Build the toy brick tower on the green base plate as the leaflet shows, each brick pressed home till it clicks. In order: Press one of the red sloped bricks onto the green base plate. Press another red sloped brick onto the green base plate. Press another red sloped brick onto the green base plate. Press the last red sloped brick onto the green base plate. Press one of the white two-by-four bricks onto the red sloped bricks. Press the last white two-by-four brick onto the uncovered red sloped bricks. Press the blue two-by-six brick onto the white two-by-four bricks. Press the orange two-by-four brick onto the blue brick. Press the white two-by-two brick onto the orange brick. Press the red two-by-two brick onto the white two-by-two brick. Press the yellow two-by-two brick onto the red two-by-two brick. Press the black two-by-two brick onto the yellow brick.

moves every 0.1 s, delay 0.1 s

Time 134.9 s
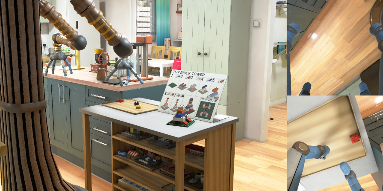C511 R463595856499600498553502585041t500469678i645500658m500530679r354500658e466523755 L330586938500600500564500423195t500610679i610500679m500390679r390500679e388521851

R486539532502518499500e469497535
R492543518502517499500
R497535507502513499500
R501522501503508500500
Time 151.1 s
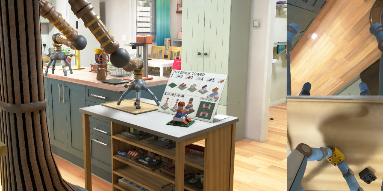C511 R492625814500600500505500600025t500477677i632500667m500522676r368500668e468537714 L330586938500600500564500423195t500610679i610500679m500390679r390500679e388521852

R500498498i494500504r508500505
R500491498i494500504r507500504
R499482499i494500504r507500504
R500466498i494500504r507500504e511493496
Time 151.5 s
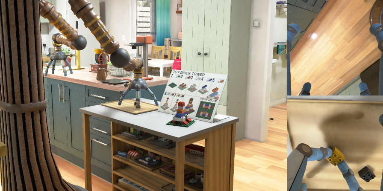C511 R491620814500600500505500600025t500477677i623500673m500522676r377500673e469537713 L330586938500600500564500423195t500610679i610500679m500390679r390500679e388521852

R500451496i493500504r506500503e515490494
R502441492500501500500i493500504r506500503e515489493
R502438487500502501500e513490491
R505441475500504501500e510493484
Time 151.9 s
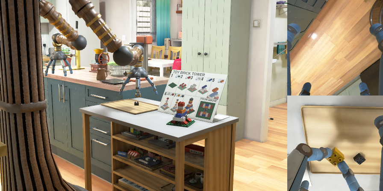C511 R492598811501600501506499600025t500477677i617500677m500522676r383500676e474534708 L330586938500600500564500423195t500610679i610500679m500390679r390500679e388521852

R507451462499505501500e505497475
R513471449499506500500e497502465
R519489441499507500500e494502456
R527498440499507501500e503492452
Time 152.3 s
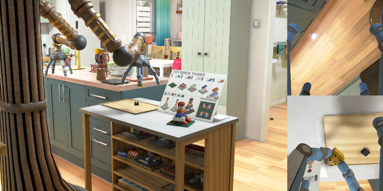C511 R497584791501600501515499599025t500477677i616500677m500522676r384500677e472534691 L330586938500600500564500423195t500610679i610500679m500390679r390500679e388521852

R534500442499506501500e505488455
R539500444499506501500e501490462
R541500447499507501500e499492468
R542500449499507500500e500490473
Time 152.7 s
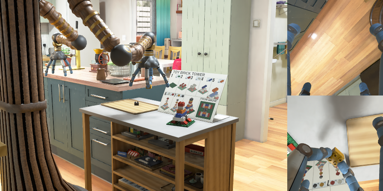C511 R516584765500600501526499597025t500477677i616500677m500522676r384500677e472530672 L330585937500600500564500423195t500610679i610500679m500390679r390500679e388521852

R543499451499507500500e501489476
R544499452500506500500e503488479
R544499452500506500500e505488481
R544500452499507500500e506488484
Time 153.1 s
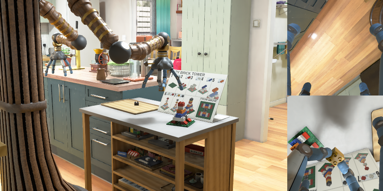C511 R533584746499600501534500594025t500477677i616500677m500522676r384500677e472526662 L330585937500600500564500423195t500610679i610500679m500390679r390500679e388521852

R544501453499507499500e507487487
R541504456500506499500e506488489
R535507461500506499500e506490493
R522510474499504499500
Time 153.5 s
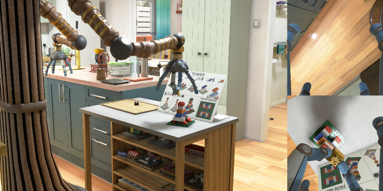C511 R553587725499600500543500590025t500477677i616500677m500522676r384500677e474521656 L330585937500600500564500423195t500610679i610500679m500390679r390500679e388521852

R510510488499503499500
R502507497
hold
hold
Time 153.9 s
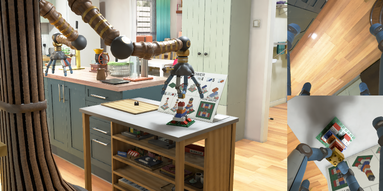C511 R555590724499600500545501589025t500477677i616500677m500522676r384500677e474521657 L330585937500600500564500423195t500610679i610500679m500390679r390500679e388521852

hold
hold
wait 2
R498498501
hold
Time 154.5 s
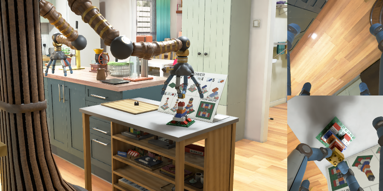C511 R554590724500600500545500589025t500477677i616500677m500522676r384500677e474521657 L330585937500600500564500423195t500610679i610500679m500390679r390500679e388521852

hold
hold
R499504500
R499508500
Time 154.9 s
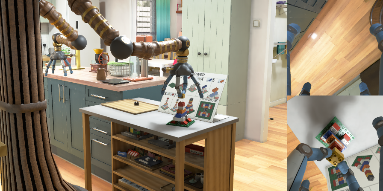C511 R554591724500600500545500589025t500477677i616500677m500522676r384500677e474521657 L330585937500600500564500423195t500610679i610500679m500390679r390500679e388521852

R499510500
R499510500
R498508500
R499505500
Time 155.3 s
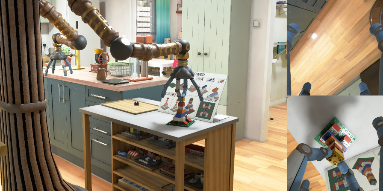C511 R554595724499600500545501589025t500477677i616500677m500522676r384500677e473523658 L330585937500600500564500423195t500610679i610500679m500390679r390500679e388521852

R499504499
R499504499
R499506500
R499508500
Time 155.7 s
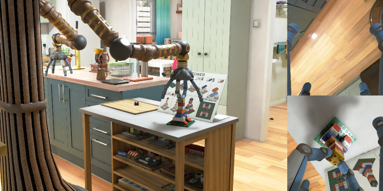C511 R554596724500600500545500589025t500477677i616500677m500522676r384500677e473523658 L330585937500600500564500423195t500610679i610500679m500390679r390500679e388521852

R498509500
R499509499
R499509499
hold
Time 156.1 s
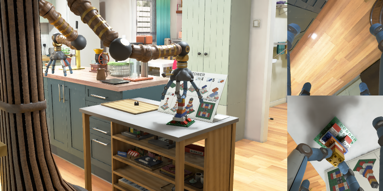C511 R554597724500600499545500589025t500477677i616500677m500522676r384500677e473523659 L330586937500600500564500423195t500610679i610500679m500390679r390500679e388521852

hold
R499503500t500511494m500483491
R499498500t500504498m500494497
R499497499t500499500m500501500
hold
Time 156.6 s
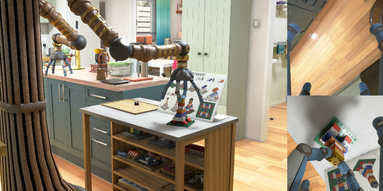C511 R555596724500600499545501589027t500476677i616500677m500523676r384500677e473523659 L330586937500600500564500423195t500610679i610500679m500390679r390500679e388521852

R498497499t500499500m500501500
Rt500499499m500501499
R498497500
R499495500
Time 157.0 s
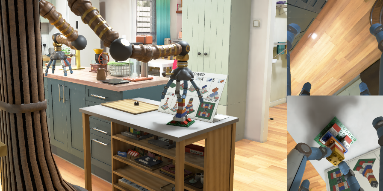C511 R554596724500600500545500589031t500475676i616500677m500525676r384500677e473523658 L330585937500600500564500423195t500610679i610500679m500390679r390500679e388521852

R499489500e505494498
R497483502t500498501i514500493m500502501r487500493
R490476510500499500500t500496502i520500488m500504502r479500489
R480473522501498500500t500496502i522500486m500505503r480500488
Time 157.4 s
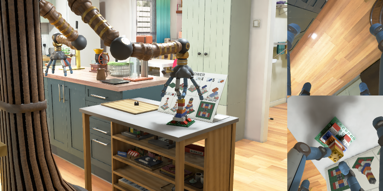C511 R554590725500600500545500589032t500474677i622500675m500526676r378500674e474521657 L330585937500600500564500423195t500610679i610500679m500390679r390500679e388521852

R469479535500497500500i517500487r484500489
R462489544500496500500t500498501i512500491r491500492e502507515
R459496548500495500500i507500494r489500491e502508519
R459499548500494501500i504500497m500501500e502508522
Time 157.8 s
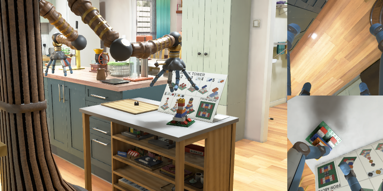C511 R538583743501600500539500592040t500470679i645500658m500530679r360500663e473525662 L330585937500600500564500423195t500610679i610500679m500390679r390500679e388521852

R459500548500494501500r493500493e503508525
R460500549500494500500i504500497r496500496e505508527
R462499549500494500500i502500498e507507531
R464499550500494501500r495500496e508505534
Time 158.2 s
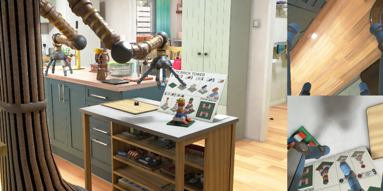C511 R521583765501600499531500595041t500470679i645500658m500530679r357500660e475528673 L330585937500600500564500423195t500610679i610500679m500390679r390500679e388521852

R466499552501494501500i501500499e509502537
R469500553501495500500r497500497e510500540
R471500554501495500500e511498543
R472499555501494500500e511496546
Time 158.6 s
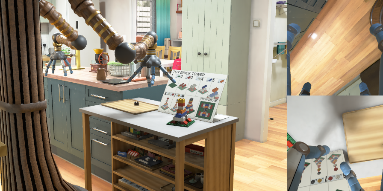C511 R509583786500600499524501597041t500470679i644500659m500531679r353500657e479529690 L330585937500600500564500423195t500610679i610500679m500390679r390500679e388521852

R474499555501494500500e510493548
R477499556501494500500e509491550
R478501557501494500500e508489552
R479504557501494500500e505488553
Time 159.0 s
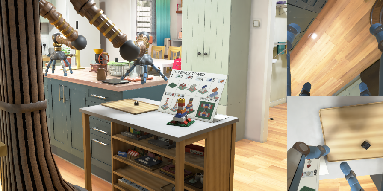C511 R498583811500600499515501599041t500470679i644500659m500531679r354500657e483525712 L330586938500600500564500423195t500610679i610500679m500390679r390500679e388521851

R481512554501495499500e500489551
R482523550502495499500e494492547
R486537540502494500500e489497539
R490548529502494500500e486501531
